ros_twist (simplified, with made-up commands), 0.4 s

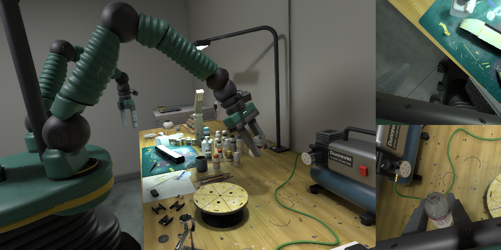R 520 -492 923, 21 -41 -89, -96 9 -27, 37. L 480 288 951, 0 0 -100, 0 -100 0, 110. Base. Camera -64 -811 1162, 65 73 -21, 72 -68 -11

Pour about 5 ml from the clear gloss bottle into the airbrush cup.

right_twist: {linear: {x: -0.233, y: 0.012, z: 0.003}, angular: {x: 0.42, y: -0.05, z: -0.57}}
right_gripper: {position: 0.034}
left_twist: {linear: {x: 0.000, y: 0.000, z: 0.000}, angular: {x: 0.00, y: 0.00, z: 0.00}}
left_gripper: {position: 0.110}
cmd_vel: {linear: {x: 0.000, y: 0.000}, angular: {z: 0.000}}
